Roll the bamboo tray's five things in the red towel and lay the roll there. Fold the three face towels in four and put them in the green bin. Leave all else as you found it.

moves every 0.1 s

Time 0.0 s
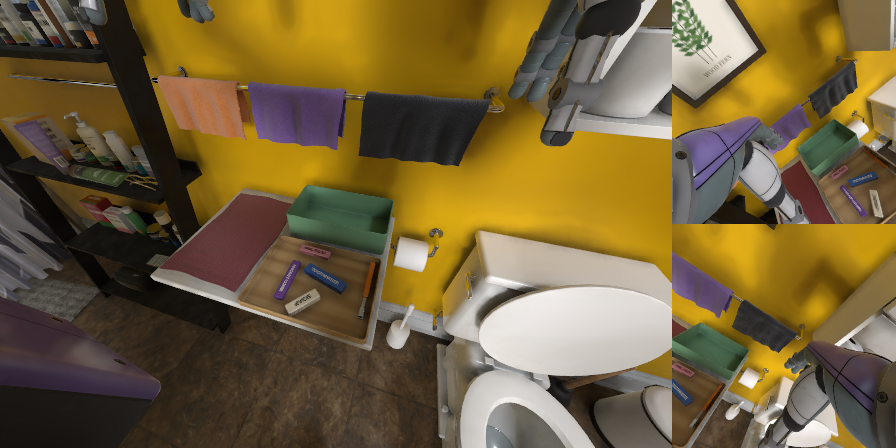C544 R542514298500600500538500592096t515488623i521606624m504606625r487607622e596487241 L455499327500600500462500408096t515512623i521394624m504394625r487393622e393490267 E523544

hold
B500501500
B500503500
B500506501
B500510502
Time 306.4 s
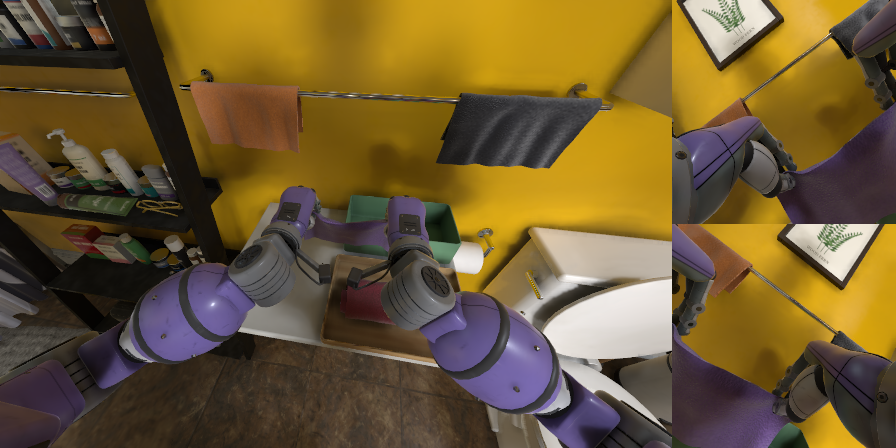C544 R532577339511571570511429570000t514531625i523546624m502547626r490543555e586586250 L489577346511571570489571430000t515467625i525452625m507452625r490456555e414583267 E509545

hold
hold
hold
hold
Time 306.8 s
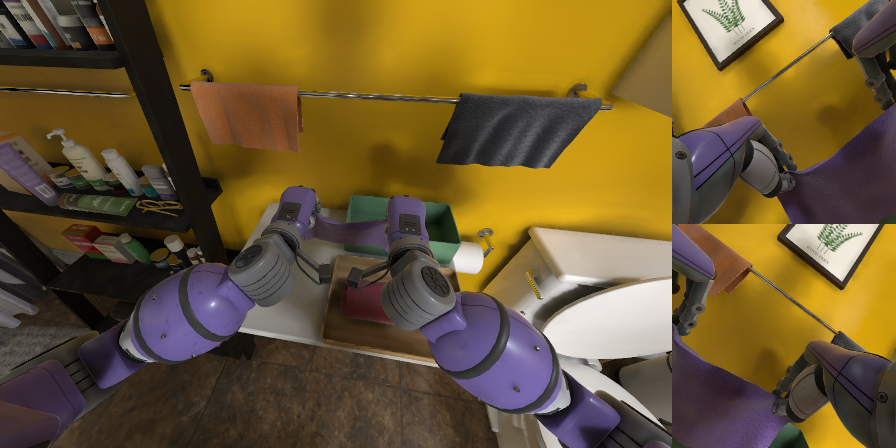C544 R532577339511571570511429570000t514531625i523546624m502547626r490543555e586586250 L489577346511571570489571430000t515467625i525452625m507452625r490456555e414583267 E509545

hold
hold
hold
hold
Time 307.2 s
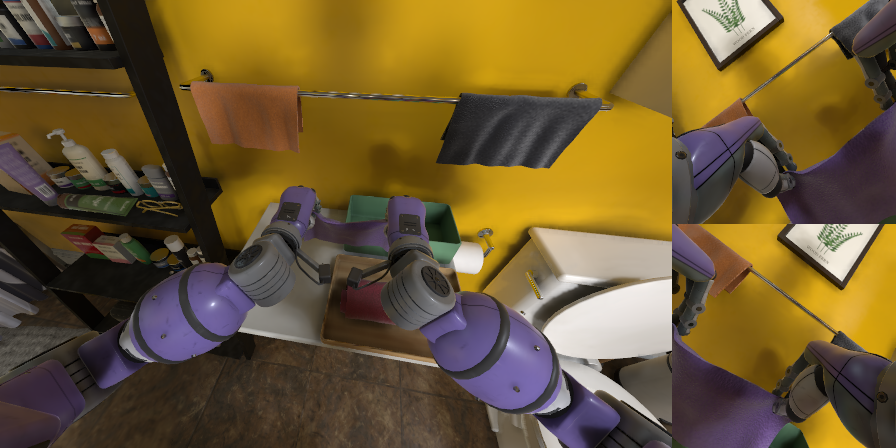C544 R532577339511571570511429570000t514531625i523546624m502547626r490543555e586586250 L489577346511571570489571430000t515467625i525452625m507452625r490456555e414583267 E509545

hold
hold
hold
hold
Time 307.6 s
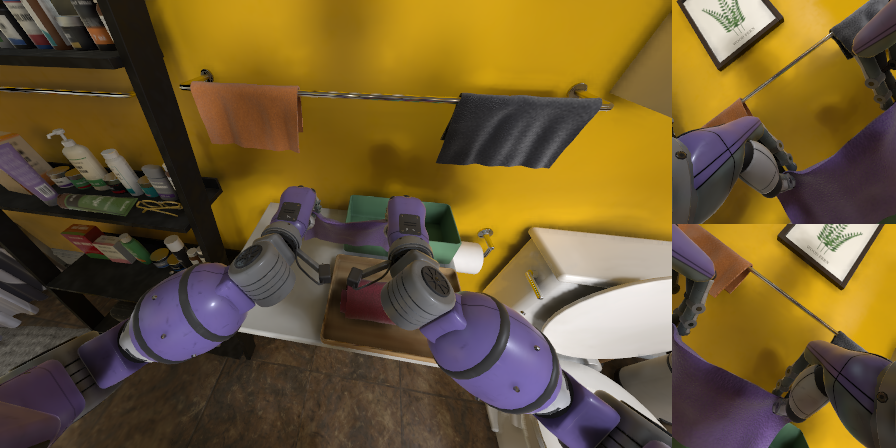C544 R532577339511571570511429570000t514531625i523546624m502547626r490543555e586586250 L489577346511571570489571430000t515467625i525452625m507452625r490456555e414583267 E509545

hold
hold
hold
B499503500
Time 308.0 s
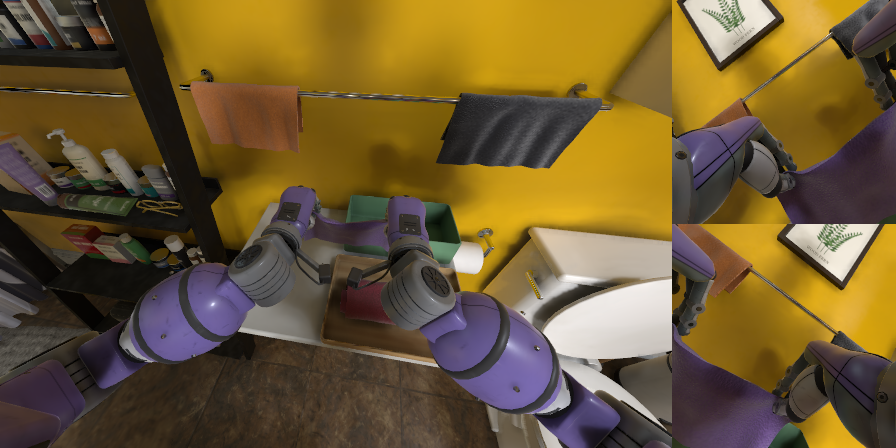C544 R532577339511571570511429570000t514531625i523546624m502547626r490543555e586586250 L489577346511571570489571430000t515467625i525452625m507452625r490456555e414583267 E509545

B498507500
B496512500
B494517500
B493522500
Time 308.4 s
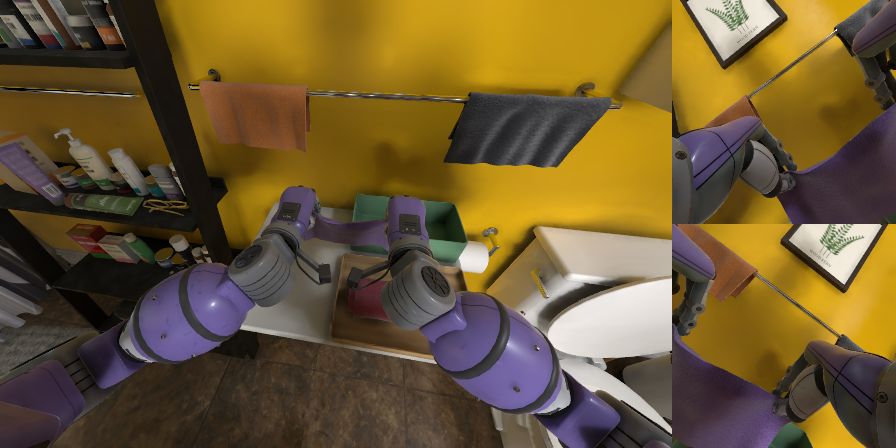C545 R531582338511571570511430570000t514531625i523546624m502547626r490543555e584591249 L488582345511571570489571430000t515467625i525452625m507452625r490456555e412588266 E509545

B492527500
B490531500
B489534500
B489535500
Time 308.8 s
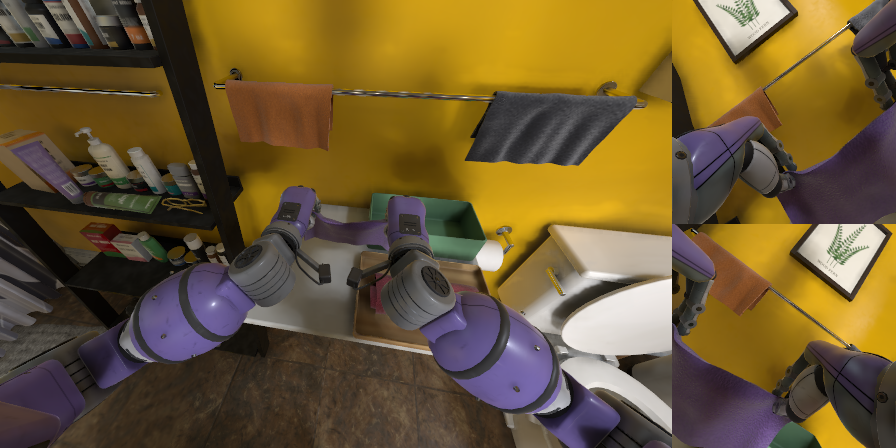C545 R533584340510571570510429570000t514531625i523546624m502547626r490543555e587592251 L490584346510571570490571430000t515467625i525452625m507452625r490456555e415589266 E509545

B488536500
B488537500
B488538500
B488537500
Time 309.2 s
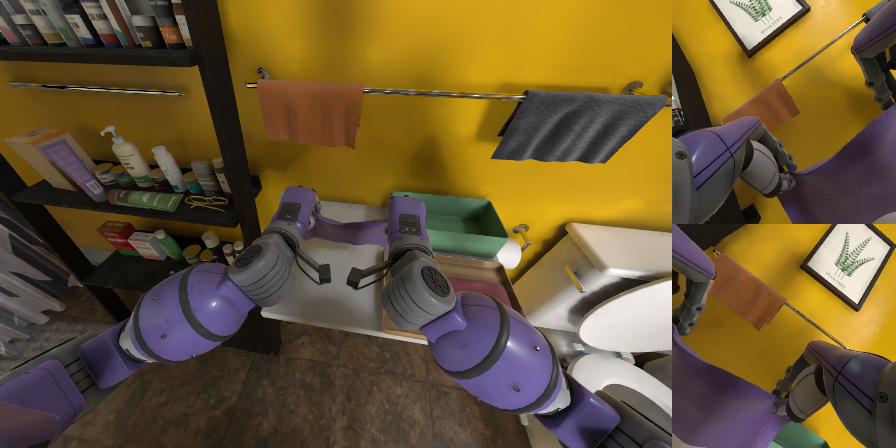C544 R529582340513571569513429570000t514531625i523546624m502547626r490543555e582590250 L486582348513571570488571431000t515467625i525452625m507452625r490456555e411587271 E509545

B489535500
B490533500
B490529500
B491526500
